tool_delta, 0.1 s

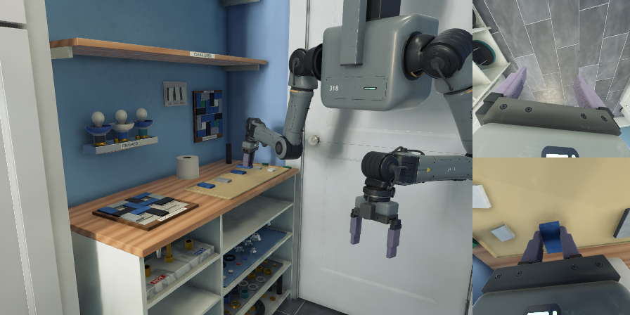R 60 405 1735, -13 99 8, -52 0 -86, 36. L 352 410 818, -4 99 -9, 57 -5 -82, 94. Base. Camera 465, 0 21 98, 100 0 0

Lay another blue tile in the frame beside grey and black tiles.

R500553498497500487490 L500500500
